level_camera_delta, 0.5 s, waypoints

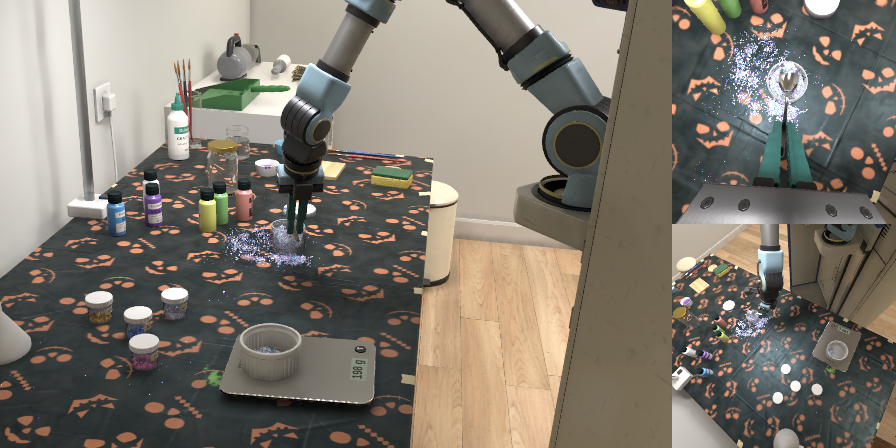R -52 582 1389, -7 95 31, 98 0 21, 7. Camera 663, 2 38 92, 100 -5 0

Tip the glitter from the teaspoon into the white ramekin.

R500500500500500500493
